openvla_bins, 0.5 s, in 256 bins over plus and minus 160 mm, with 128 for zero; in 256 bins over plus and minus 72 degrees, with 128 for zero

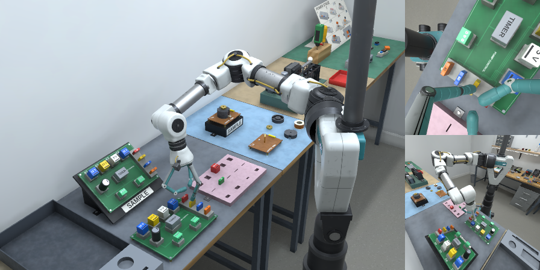R -37 227 1672, 22 91 36, -78 -5 62, 9, tips 0 1 197, 14 8 146, -13 8 146. Base. Camera 1118, -2 -86 -52

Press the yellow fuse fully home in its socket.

128 118 122 128 128 128 13 128 128 130 128 128 128 128 128 128 128 128 128
